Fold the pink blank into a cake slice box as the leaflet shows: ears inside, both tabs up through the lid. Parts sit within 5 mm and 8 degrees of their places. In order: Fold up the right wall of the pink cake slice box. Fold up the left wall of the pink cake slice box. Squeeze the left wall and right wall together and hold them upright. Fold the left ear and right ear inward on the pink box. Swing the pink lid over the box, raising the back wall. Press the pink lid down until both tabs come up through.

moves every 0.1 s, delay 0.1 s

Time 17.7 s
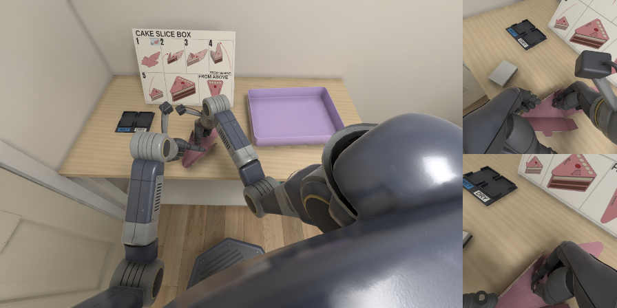C558 R468657360475589461476533591000t514534624i519544623m506543570r490541563l479539557e526627292 L468635339561572533578453459092t515507624i521399626m504400626r488402622l472402605e452627244

Ri500510502 L484502499502500504500i500497499r500490498l500495497
Ri500510502 L485506497503499507500r500494499
Ri500511502 L490510494505498510500r500499500
Ri500511502 L493512492507498512500r500503501
Ri500511502 L494512491507499513500r500504501
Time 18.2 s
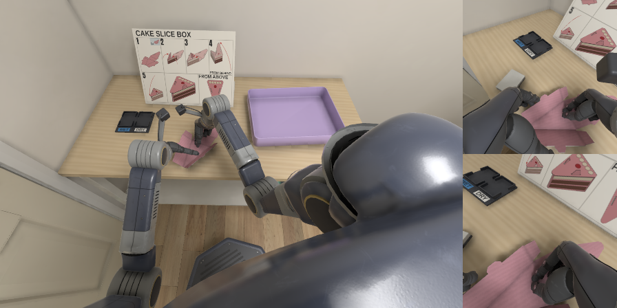C558 R468657360475589461476533591000t514534624i519544623m506543570r490541563l479539557e526627292 L461639338551577539584466458096t515512623i521395624m504394625r488390621l473398603e451629239

Ri500510502 L495511491506499511500
Ri500510502 L496509493504499509500
Ri500510502 L498506496503499506500
Ri500510502
Ri500510502
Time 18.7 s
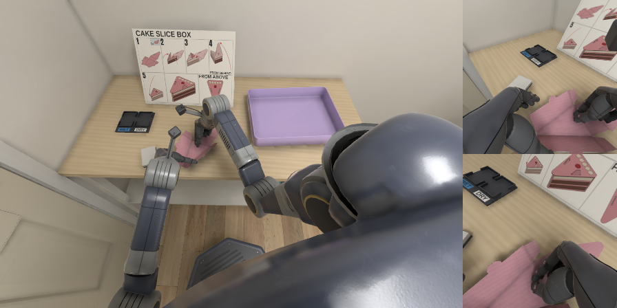C558 R468657360475589461476533591000t514534624i519544623m506543570r490541563l479539557e526627292 L458644335536581546589484457096t515512623i521395624m504394625r488393622l473398603e451632229

Ri500510502
Ri500510502
Ri500511502 L500503499499499503500
Ri500511502 L502510498498497508500
Ri500511502 L505515498497497512500t500496501i500501500r500504500l499500500
Ri500511502 L504517500496499514500t500491503i500503501m500502500
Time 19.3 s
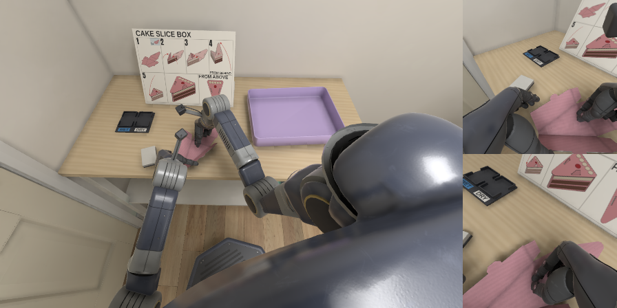C558 R468657360475589461476533591000t514534624i519544623m506543570r490541563l479539557e526627292 L459647334528584546591491460096t515512623i521395624m504394625r488393622l473398603e451632229

Ri500510502 L502514502497500512500t500494501i500505501m500505500r500504500l500503502
Ri500510502 Lr500504500
Ri500511502 L501501501t500497500m500505500r500504500l500503502
Ri500511502 Li500494498m500505500r500504500
Ri500511502 L501501501t500496500m500505500r500504500l500504502
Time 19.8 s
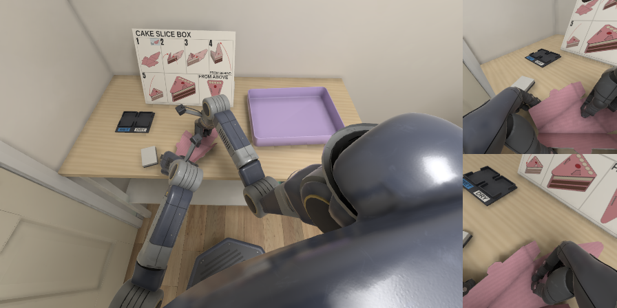C558 R468657360475589461476533591000t514534624i519544623m506543570r490541563l479539557e526627292 L459651335516589543592502461087t515504625i521403627m504400625r488400622l472402606e452631231

Ri500511502 L501501501m500505500r500504500
Ri500511502 L501500501t500497500m500505500r500504500l500502501
Ri500511502 L501499501500500499500t500497500m500505500r500504500
Ri500511502 L500499500501500499500t500497501i500499500m500499500r500501500l500499500
Ri500511502 L500500500501500498500t500494501i501500500m500499500
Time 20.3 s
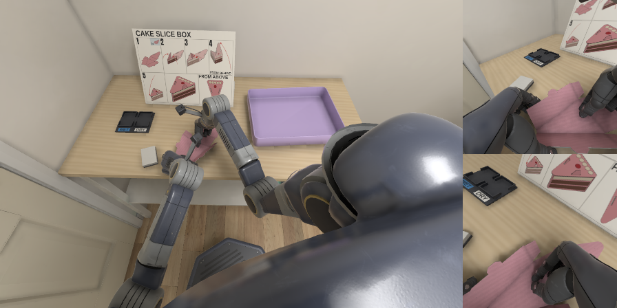C558 R468657360475589461476533591000t514534624i519544623m506543570r490541563l479539557e526627292 L459651336517589543592501461080t515499625i521400626m504408625r488407622l473406608e452631232

Ri500511502 L500500500501500498500t500493500i500502500m500501500r500501500l500499500
Ri500511502 L499499500502500498500t500493500i500503501r500501500
Ri500511502 L499499500t500494500i500503501
Ri500511502 L500499500501500499500t500493500i500505501m500503500r500502500l500502501
Ri500511502 L500499501501500498500t500493499i500505500m500504499
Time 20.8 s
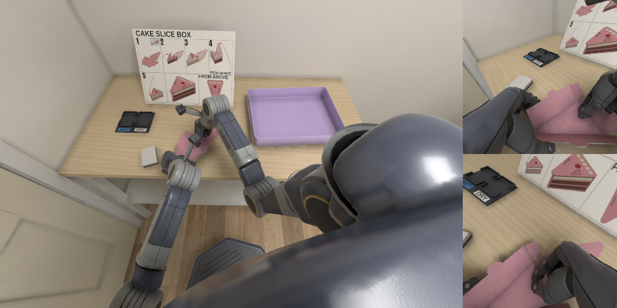C558 R468657360475589461476533591000t514534624i519544623m506543570r490541563l479539557e526627292 L459651336520587545592499461070t515490625i521402627m504408625r488407622l472406607e452632230

Ri500511502 L500500500501500498500t501493499i500505500m500504500r500503500l500503501
Ri500511502 L500500500502500499500t501493499i500505499m500505500r500505500l500504501
Ri500511502 L500499500502500499500t500493499i500506499m500506500r500506500l500505501
Ri500511502 L500499500501500498500t500493499i500506499m500506500r500506500l500505501
Ri500511502 L500499500501500498500t500493499i500506500m500507500r500507500l500506500
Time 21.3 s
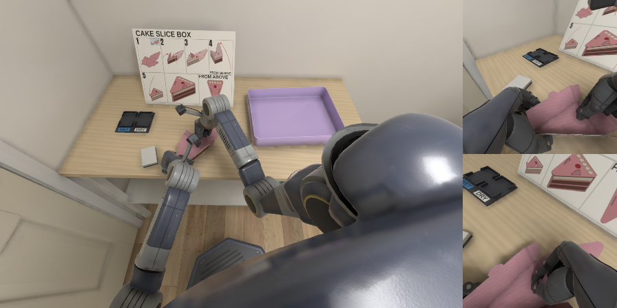C558 R468657360475589461476533591000t514534624i519544623m506543570r490541563l479539557e526627292 L460651337522585548592498461050t516480624i521412626m504416625r488414622l473412609e452632229

Ri500511502 L500499500501500498500t500493499i500506500m500507500r500507500l500507500
Ri500511502 L500499500501500498500t500493499i500506500m500506500r500506500l500506500
Ri500511502 L500500500502500499500t500493499i500506499m500506499r500506500l500505500
Ri500511502 L500500500502499499500t500493499i500506499m500505499r500506500l500505500
Ri500511502 L500499500501499498500t500494499i500506499m500505500r500506500l500505500
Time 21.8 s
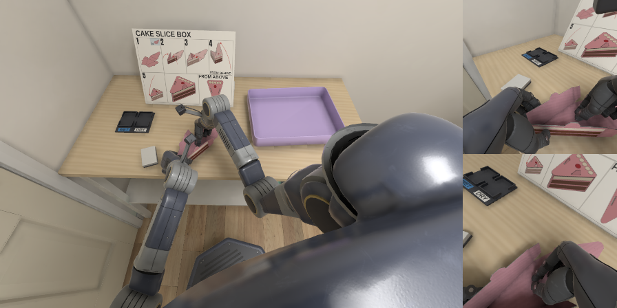C558 R468657360475589461476533591000t514534624i519544623m506543570r490541563l479539557e526627292 L460651337525583550592496461032t516471623i521421626m504426625r488424622l473422609e452632228

Ri500511502 L500499500501500498500m500504500r500505500l500505500
Ri500511502 L500499500t500501501i500502500r500504500l500504500
Ri500511502 L500499500501500499500m500502500r500503500l500504500
Ri500511502 L500499500502500498500m500502500r500503500
Ri500511502 L500499500502500498500t500499500i500501500m500502500l500502500
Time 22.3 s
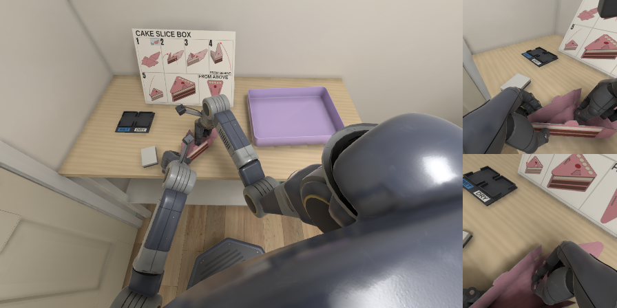C558 R468657360475589461476533591000t514534624i519544623m506543570r490541563l479539557e526627292 L460650337527581551592494461026t515469623i521425625m504431625r488431622l472429609e452632228

Ri500511502 L500499500501500498500m500502500r500502500l500502500
Ri500511502 L500500501501500498500i500502500m500502500
Ri500511502 Lt501498500m500502500
Ri500511502 L501500500501500499500m500502500r500501500l500501500
Ri500511502 L501499500501500499500t501498500i500501500
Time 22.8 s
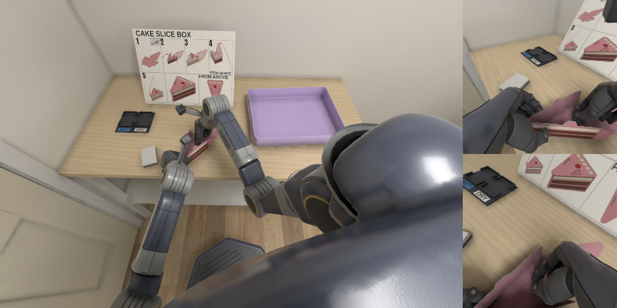C558 R468657360475589461476533591000t514534624i519544623m506543570r490541563l479539557e526627292 L460650338530579553592492461023t515468623i521427625m504433625r488433622l472431609e451632227

Ri500511502 L500500500501500499500i500501500m500502500r500502500l500502500
Ri500511502 Lt500498500
Ri500511502 L500501499i500501500m500502500
Ri500511502 Lt500498500i500501500m500502500l500501500
Ri500511502 Lt500498499i500502500m500502500r499501500l500502500
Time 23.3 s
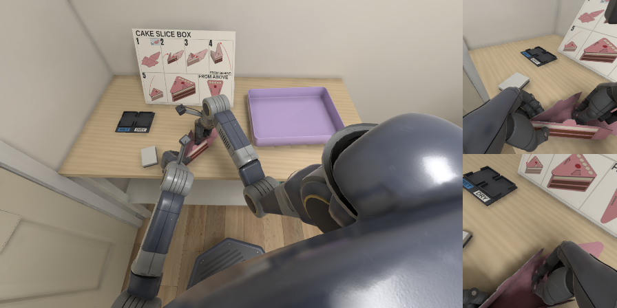C558 R468657360475589461476533591000t514534624i519544623m506543570r490541563l479539557e526627292 L460650338531578554592491461020t515467624i521429625m504435625r488435622l472433609e451632226

Ri500511502 L500501500t500497499m500502500r499502500
Ri500511502 Lm500503499
Ri500511502 Lr500501500
Ri500511502
Ri500511502 Li500501500
Ri500511502
Ri500511502
Ri500511502 L500501500t500496499
Ri500511502
Ri500511502 Li500501499m500503499
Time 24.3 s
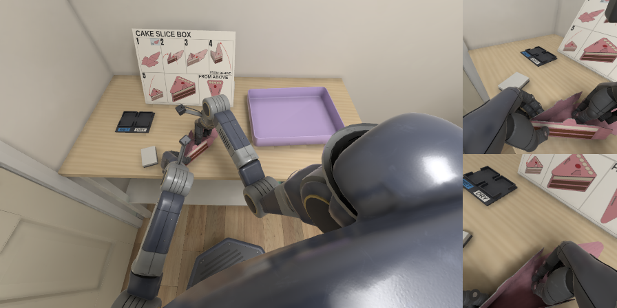C558 R468657360475589461476533591000t514534624i519544623m506543570r490541563l479539557e526627292 L460650338531578554592491461017t515466623i521431625m504436625r487437622l472435609e451632226

Ri500511502 Lt499495498i500502499
Ri500511502 Lt500493498m500504499
Ri500511502 Lt500494499m500503499
Ri500511502 Lt500498500i500501500m500501500
Ri500511502 Lt500501500i500499500m500499500r500499500l500499500
Ri500511502 Lt500503500i500498500m500498500r500498500l500498500
Ri500511502 Lt500504500i500496500m500497500r500496500l500496500
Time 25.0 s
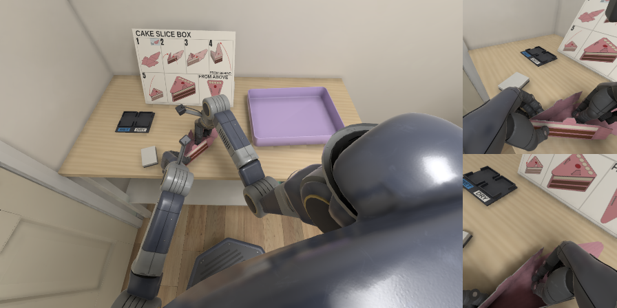C558 R468657360475589461476533591000t513534624i519544623m506543570r490541563l479539557e526627292 L460651338531578554592491461017t515465623i521431624m504435625r487437622l472435609e451632226

Ri500511502 Lt500505500i500495500m500496500r500495500l500495500
Ri500511502 Lt500516501i500489501m500488500r500489500l500487500
Ri500511502 Lt500518501i500490501m500490500r500488500
Ri500511502
Ri500511502 Lt500504500i500497500
